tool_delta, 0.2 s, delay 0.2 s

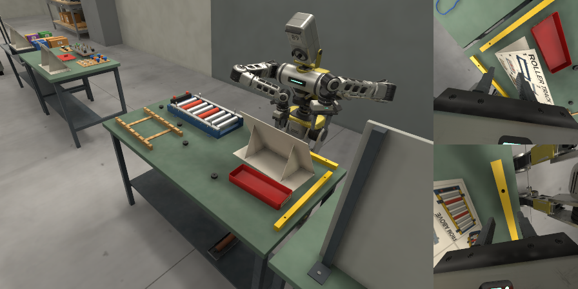R 373 834 1385, 0 100 0, 72 0 69, 48. L 455 618 1031, 0 100 0, -100 0 1, 47. Base. Camera 937, 0 57 82, 100 0 0

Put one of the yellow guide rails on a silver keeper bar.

R443502513500500500500 L500500500 B500500500
